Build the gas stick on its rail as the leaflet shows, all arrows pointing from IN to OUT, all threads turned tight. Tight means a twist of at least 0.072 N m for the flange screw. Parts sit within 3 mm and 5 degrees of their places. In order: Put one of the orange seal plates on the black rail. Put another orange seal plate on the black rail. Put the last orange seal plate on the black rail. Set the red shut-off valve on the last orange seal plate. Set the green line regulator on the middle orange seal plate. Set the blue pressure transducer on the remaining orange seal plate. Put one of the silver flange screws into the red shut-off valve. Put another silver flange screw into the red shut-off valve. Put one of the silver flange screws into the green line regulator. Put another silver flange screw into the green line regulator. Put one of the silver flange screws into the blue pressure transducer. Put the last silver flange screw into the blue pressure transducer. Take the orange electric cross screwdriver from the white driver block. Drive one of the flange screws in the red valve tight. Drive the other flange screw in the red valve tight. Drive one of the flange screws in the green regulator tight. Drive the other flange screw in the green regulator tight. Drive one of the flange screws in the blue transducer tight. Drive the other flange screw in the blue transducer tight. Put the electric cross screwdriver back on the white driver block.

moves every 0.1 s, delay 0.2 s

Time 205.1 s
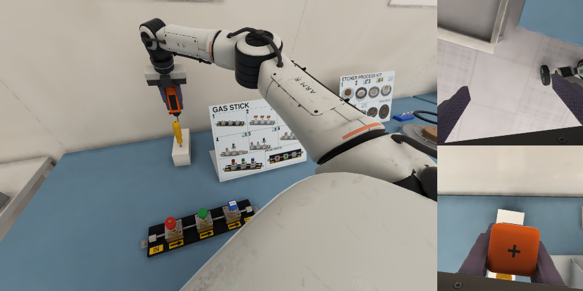C541 R452575396496595529599500514042e518516335 L359540198500600500576500565128e410488144 E459541

R500512499
R501516499
R501521500
R500523500
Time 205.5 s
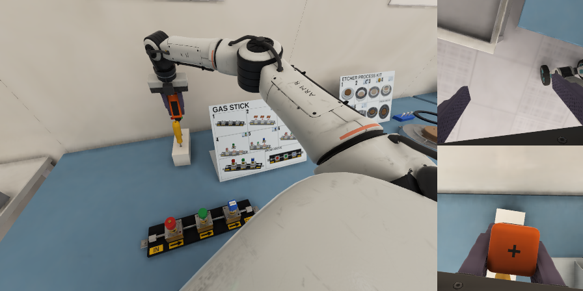C541 R453582396496595529599500514042e519519336 L359540198500600500576500565128e410488145 E459541

R500523500
R500518500
R500512500
R500505500
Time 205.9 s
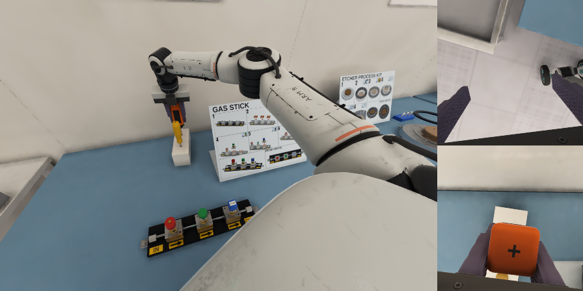C541 R453592396496596529599500514042e519523337 L359540198500600500576500565128e410488144 E459541

hold
hold
R500500500500500500516
hold
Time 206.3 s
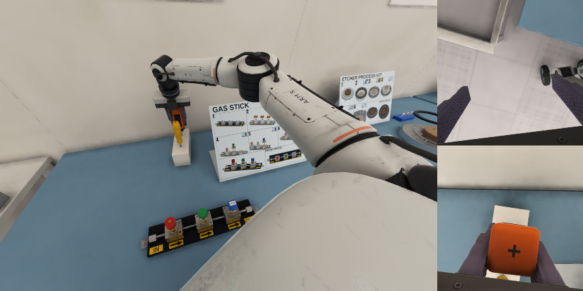C541 R452593397496595529599500514042e519524337 L359540198500600500576500565128e410488145 E459541

hold
hold
hold
hold
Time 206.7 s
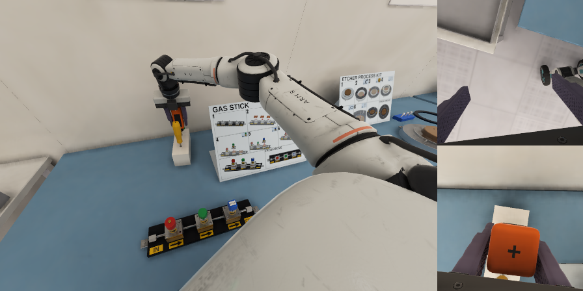C541 R452593397496596529599500514058e519524337 L359540198500600500576500565128e410488145 E459541

R500497500
R500489500
R500479499
R500469500
